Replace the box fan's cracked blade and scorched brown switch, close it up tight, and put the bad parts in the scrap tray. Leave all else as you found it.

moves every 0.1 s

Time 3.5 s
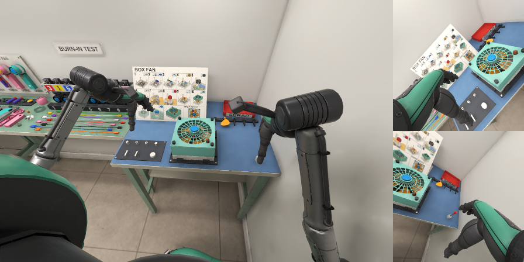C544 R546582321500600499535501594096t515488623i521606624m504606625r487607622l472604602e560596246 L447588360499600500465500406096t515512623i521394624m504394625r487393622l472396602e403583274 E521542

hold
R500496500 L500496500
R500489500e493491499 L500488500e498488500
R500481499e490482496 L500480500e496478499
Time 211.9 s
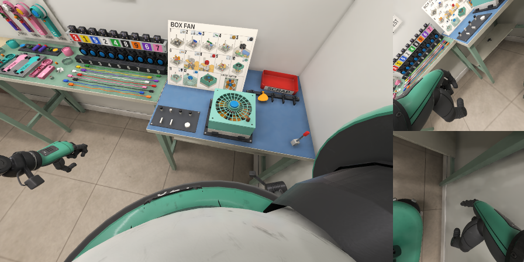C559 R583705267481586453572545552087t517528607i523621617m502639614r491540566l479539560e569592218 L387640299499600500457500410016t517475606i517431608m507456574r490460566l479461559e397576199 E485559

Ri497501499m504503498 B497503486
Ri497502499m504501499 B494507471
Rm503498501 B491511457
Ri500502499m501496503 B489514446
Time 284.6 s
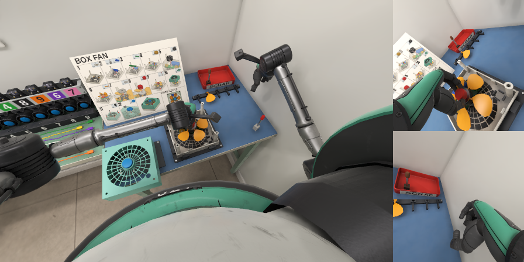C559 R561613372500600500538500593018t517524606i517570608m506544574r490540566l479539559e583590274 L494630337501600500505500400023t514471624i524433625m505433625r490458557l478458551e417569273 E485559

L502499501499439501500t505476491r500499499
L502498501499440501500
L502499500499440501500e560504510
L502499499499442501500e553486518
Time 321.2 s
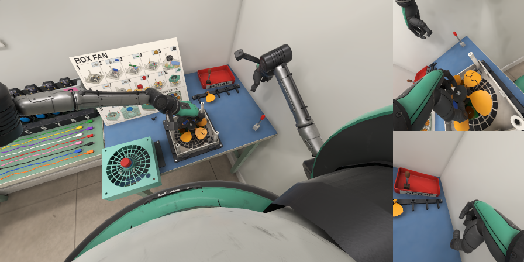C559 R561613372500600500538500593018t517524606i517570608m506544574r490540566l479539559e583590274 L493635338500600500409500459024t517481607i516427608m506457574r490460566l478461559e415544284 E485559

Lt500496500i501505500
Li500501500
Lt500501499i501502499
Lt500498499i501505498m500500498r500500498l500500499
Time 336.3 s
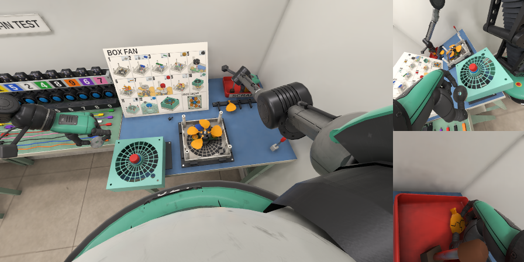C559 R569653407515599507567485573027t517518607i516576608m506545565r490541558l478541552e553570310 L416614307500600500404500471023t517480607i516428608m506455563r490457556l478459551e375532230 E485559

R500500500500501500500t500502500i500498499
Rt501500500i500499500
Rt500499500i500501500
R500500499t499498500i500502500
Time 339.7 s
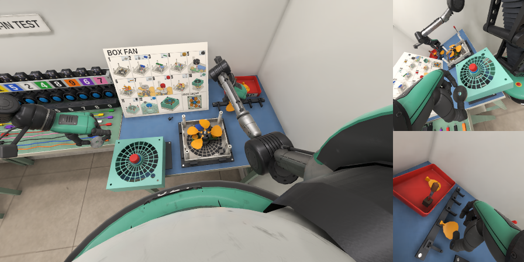C559 R544639372497600500599503513019t517523607i517570608m506543574r490540566l479540560e548590288 L416614307500600500404500471023t516479607i516428608m506455563r490457556l478459551e375532230 E485559

Rt501508500i501495500
R500501501t501505500i501495500
R499505508500501500500t500503499
R497509515t500499499i500497500
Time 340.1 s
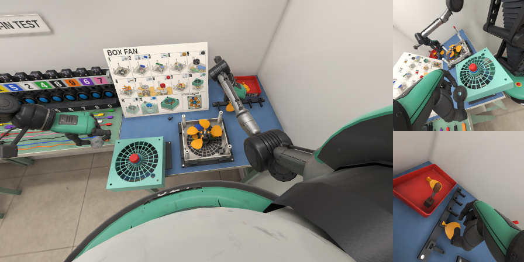C559 R544641374497600500599503512009t517530606i518564608m506543574r490540566l479540560e547589289 L416614307500600500404500471023t516479607i516428608m506455563r490457556l478459551e374532230 E485559

R497512518500501500500t500501500
R497513515t500498500
R498511510500501500500t500502499i500496499m500500498r500501498l500500498
R499510505t500499500i500499500m500500501r500501500l500499500
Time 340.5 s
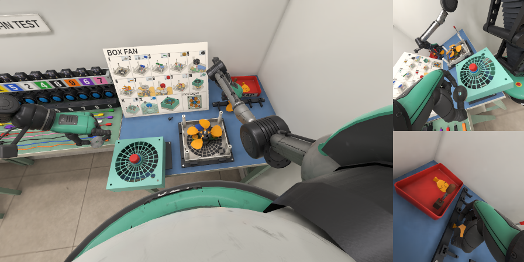C559 R543646380497600499599503511008t517530606i518562607m506543573r490541565l479540559e544583296 L416614307500600500404500471023t516479607i516428608m506455563r490457556l478459551e375532230 E485559

R500509502t500503499i500498499m500500499r500500499l500500499
R501509500t500501501i500502501m500500501r500500501l500500501
R501506500
R500502500r500500501
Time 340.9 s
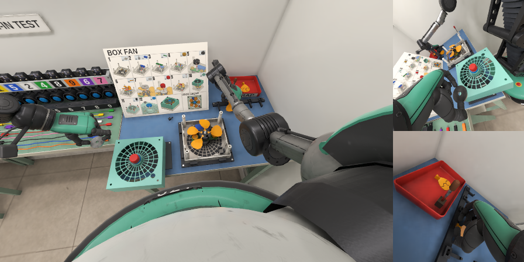C559 R543649380497600500599503511007t517531607i518563608m506543574r490541566l478539559e543582297 L416614307500600500404500471023t516479607i516428608m506455563r490457556l478459551e375532230 E485559

hold
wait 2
Rt500505500i500494500
hold
Ri501494500
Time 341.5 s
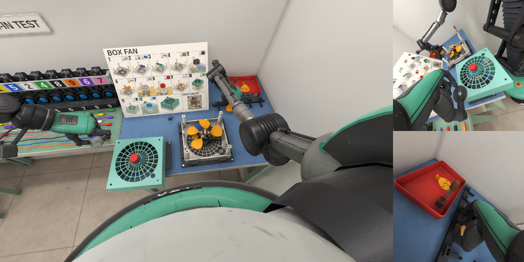C559 R543649380497600500599503511002t517535607i518559609m506543574r490540566l478539560e543582297 L416614307500600500404500471023t516479607i516428608m506455563r490457556l478459551e375532230 E485559

Ri501494500
Rt500497499i501494499
Rt500498499i500499499
Rt500502498i500498498m500500499r500500499l500500499
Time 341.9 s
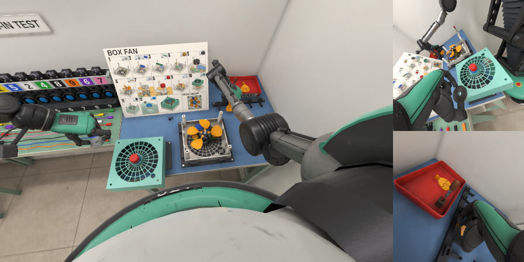C559 R543649380497600500599503511000t517533606i519554608m506543574r490540566l478539560e543582297 L416614307500600500404500471023t516479607i516428608m506455563r490457556l478459551e375532230 E485559

Rt501504498i501497497m500500497r500500497l501500497
R500500500t501505498i501496497
R500501500i501495497m500500497r500500497l501501497
R500502500m500500497r500500497
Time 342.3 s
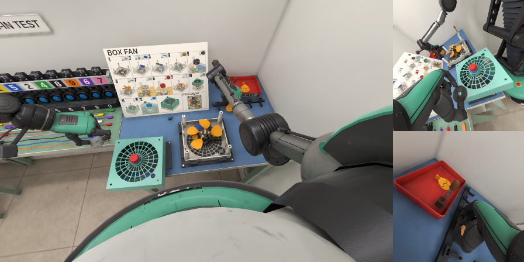C559 R543649380497600500599503511000t518534606i519555608m506543571r490540563l479540556e543582297 L416614307500600500404500471023t516479607i516428608m506455563r490457556l478459551e375532230 E485559

R500503500m500500497l500500498
Ri501495498m500500497r500500497l500500498
hold
R500501500m500500497r500501497l500501498
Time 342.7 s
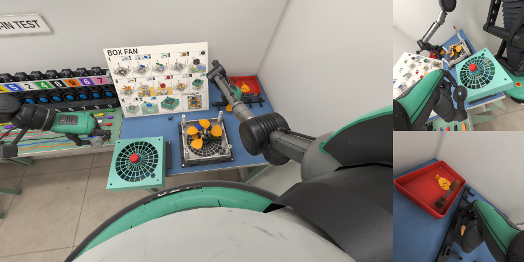C559 R543649380497600500599503511000t518535606i519555608m506543567r490540560l479540554e543582298 L416614307500600500404500471023t516479607i516428608m506455563r490457556l478459551e375532230 E485559

R500500500
Rm500500497r500501498l500501498
R500500500
hold
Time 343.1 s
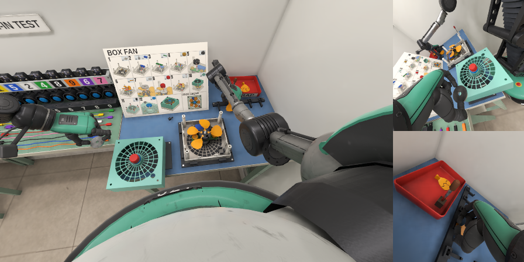C559 R543649380497600500599503511000t518535606i519555608m507543564r490541557l478541552e543582297 L416614307500600500404500471023t516479607i516428608m506455563r490457556l478459551e375532230 E485559

Rt500504498m500501499r499501499
R500499500
R500496500
R500493500
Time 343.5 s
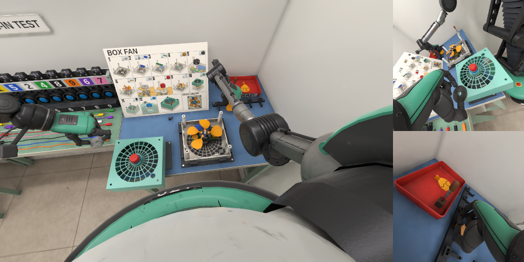C559 R543648380497600500599503512000t518534606i519554608m506544563r490542556l478541551e543582297 L416614307500600500404500471023t516479607i516428608m506455563r490457556l478459551e375532230 E485559

R500490500
R500486499
R500478499
R501469500
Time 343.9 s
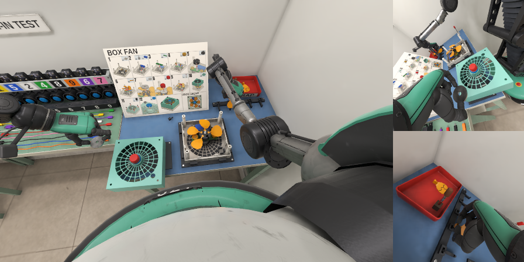C559 R543641380497600500599503511000t518534606i519554608m506544563r489542556l478541551e544583296 L416614307500600500404500471023t516479607i516428608m506455563r490457556l478459551e375532230 E485559

R501463500
R500462500
R499466500
R500472500
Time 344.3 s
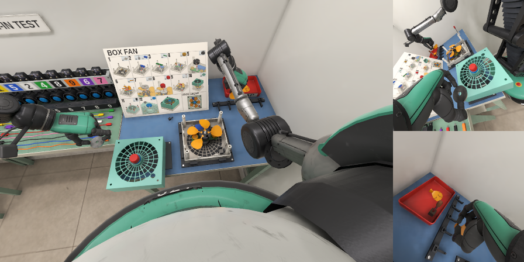C559 R543626380497600500599503511000t518534606i519554608m506544563r489542556l478541551e545583296 L416614307500600500404500471023t516479607i516428608m506455563r490457556l478459551e375532230 E485559

R500483500
hold
hold
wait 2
B500500499
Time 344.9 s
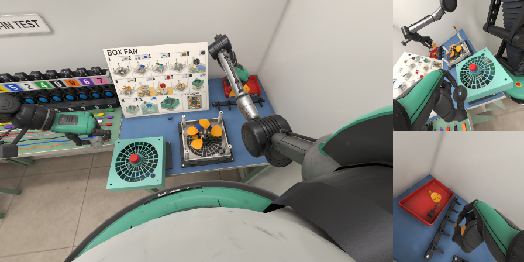C559 R543623380497600500599503511000t518534606i520554608m506544563r489542556l478541551e545583297 L416614307500600500404500471023t516479607i516428608m506455563r490457556l478459551e375532230 E485559

B497504489
B493511472
B489517454
B488521445
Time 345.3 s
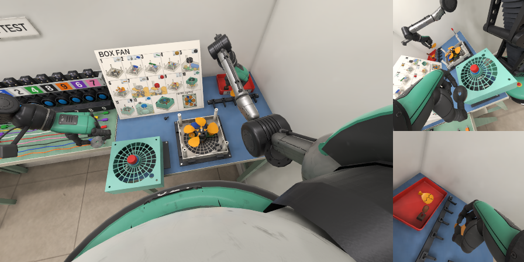C560 R543623380497600499599503511000t518534606i520554608m506544563r489542556l478541551e544583296 L416614307500600500404500471023t516479607i516428608m506455563r490457556l478459551e374532229 E485559

B488521446
B490517456
B493510473
hold
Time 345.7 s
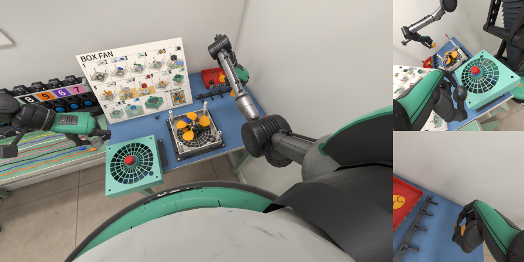C559 R543622380497600500599503511000t518534606i520554608m506544563r489542556l478541551e546583297 L416614307501600500404501471023t516479607i516428608m506455563r490457556l478459551e375532231 E485559

hold
hold
hold
hold
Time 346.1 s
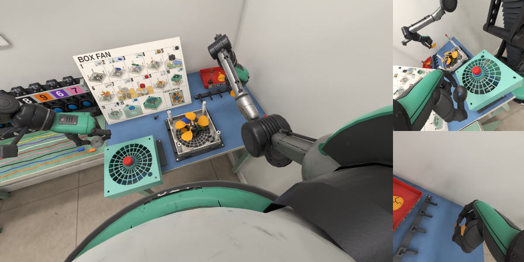C559 R543623380497600499599503511000t518534606i520554608m506544563r489542556l478541551e544583296 L416614307500600500404500471023t516479607i516428608m506455563r490457556l478459551e374532229 E485559

hold
hold
hold
hold
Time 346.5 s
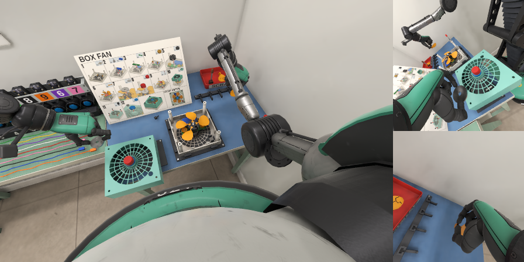C559 R543623380497600500599503511000t518534606i520554608m506544563r489542556l478541551e545583297 L416614307500600500404500471023t516479607i516428608m506455563r490457556l478459551e375532230 E485559

R493498490500496500500
R484496479500492500500
R477497471500488501500
R473499469500485501500
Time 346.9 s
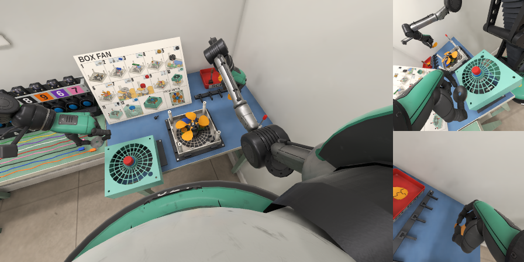C559 R537622373496600500598504521000t518534606i520554608m506544563r489542556l478541551e545588290 L416614307500600500404500471023t516479607i516428608m506455563r490457556l478459551e375532230 E485559

R471500469500484501500 Lt498494498i502509497
R470501469499484501500
R470501469499484501500
R471501469499485501500 Lt502495499i500505499
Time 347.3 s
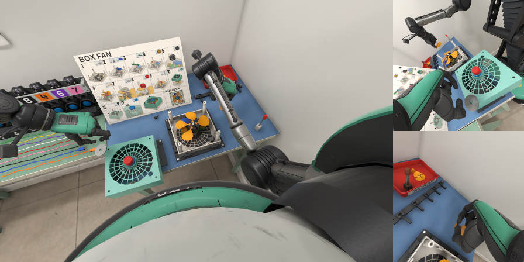C559 R524622359495600498590505544000t518534606i520554608m506544563r489542556l478541551e545595278 L416614307500600500404500471014t515474605i518436606m506455563r490457556l478459551e374532230 E485559

R471500469500485501500e505508479 Lt503496500i500503500
R476500475500487501500 Lt502500501i500502502m500502512r500503510l501502509
R489500488 Lt501498501i500503502
R498500498 Lt500497501i500503501
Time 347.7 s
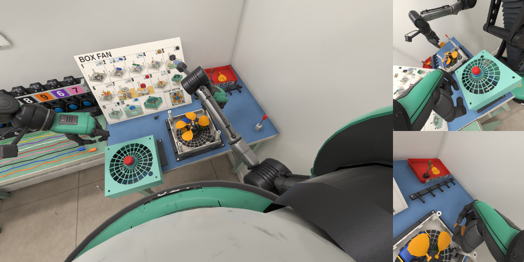C559 R515622349494600497581506559000t518534606i520554608m506544563r489542556l478541551e547597271 L416614307500600500404500471009t517472606i518439607m506457572r490460564l479461558e375532230 E485559

Lt500496501i500504501l500500502
R500500500500500500500 Lt500496500i500505500
Lt500496500i500505500
Lt500496500i501505500
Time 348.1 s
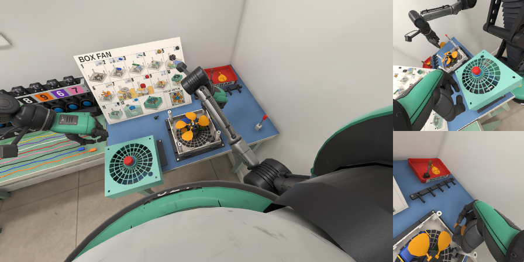C559 R515622349494600497581506559000t518534606i520554608m506544563r489542556l478541551e547597271 L416614307500600500404500471001t517466606i519444608m506457574r490460566l479461560e375532230 E485559

Lt500497500i501505500
Lt500497500
Lt500497500
Lt500497500
